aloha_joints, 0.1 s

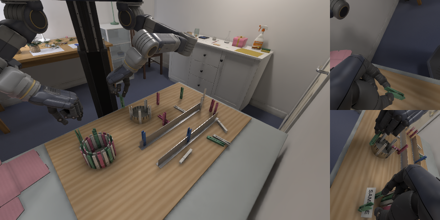R joints 39 60 -60 84 87 -94 -57, 478 -122 130, 0 0 -100, -7 100 0, 14, tips 15 27 124, 15 67 125, 6 43 74, -10 40 66, -22 39 59. L joints 41 73 -82 99 105 -79 -57, 382 59 129, 0 0 -100, 39 92 0, 0, tips 15 -36 124, 17 -57 125, 7 -44 71, -10 -41 63, -21 -39 57. Torso joints 601. Base. Camera 942 -14 473, -70 36 -61, 42 90 4
[0.709, 1.275, -1.437, 1.724, 1.828, -1.382, -1.003, 0.00, 0.015, -0.036, 0.124, 0.017, -0.057, 0.125, 0.007, -0.044, 0.071, -0.010, -0.041, 0.063, -0.021, -0.039, 0.057, 0.676, 1.048, -1.041, 1.467, 1.517, -1.632, -0.994, 0.14, 0.015, 0.027, 0.124, 0.015, 0.067, 0.125, 0.006, 0.043, 0.074, -0.010, 0.040, 0.066, -0.022, 0.039, 0.059, 0.601, 0.000, 0.000, 0.000]

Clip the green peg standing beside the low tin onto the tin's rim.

[0.772, 1.319, -1.388, 1.777, 1.854, -1.369, -0.881, 0.00, 0.017, -0.050, 0.118, 0.019, -0.042, 0.119, 0.007, -0.044, 0.068, -0.010, -0.041, 0.061, -0.020, -0.039, 0.055, 0.675, 1.049, -1.040, 1.467, 1.518, -1.633, -0.992, 0.14, 0.015, 0.027, 0.124, 0.015, 0.068, 0.125, 0.006, 0.044, 0.074, -0.010, 0.040, 0.066, -0.021, 0.039, 0.059, 0.599, 0.000, 0.000, 0.000]
